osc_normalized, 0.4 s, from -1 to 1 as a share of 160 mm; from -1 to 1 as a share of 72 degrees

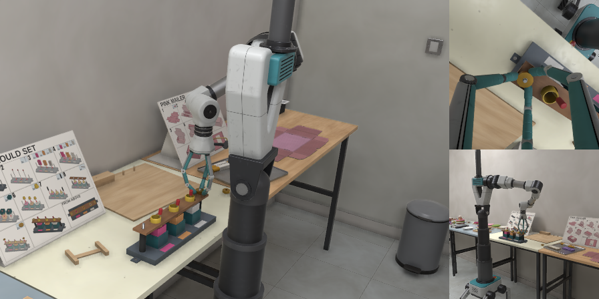R 277 -315 905, 0 0 -100, 3 100 0, 23, tips 0 -17 198, 20 4 199, -8 14 198. Base. Camera -386 1265 1705, 32 -88 -35, -92 -38 9

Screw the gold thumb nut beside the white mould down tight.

[-0.001, -0.001, 0.001, 0.000, -0.002, -0.143, 0.76, 0.000, -0.016, 0.008, -0.013, 0.056, 0.011, -0.044, -0.012, 0.019, 0.000, 0.000, 0.000]
